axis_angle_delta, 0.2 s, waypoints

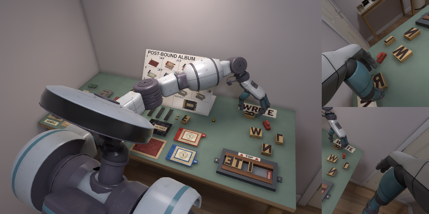R 604 -558 301, 0 0 -100, 100 0 0, 119, tips 21 -14 152, 30 130 154, 6 130 155. L 893 -241 52, 0 -1 -100, -3 100 -1, 69, tips 22 -14 153, 30 -102 154, 6 -103 154. Camera -74 -317 817, 65 42 -64, 50 -86 -6

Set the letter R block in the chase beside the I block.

right position: 0.0 0.0 0.0; thumb: 0.0 0.0 0.0
left position: 0.0 -0.1 -1.9; rotation: 0.70 -0.06 -0.71 0.6; gripper: 5.8; thumb: 0.0 -0.6 0.0; index: 0.0 0.5 0.0; middle: 0.0 0.4 0.0
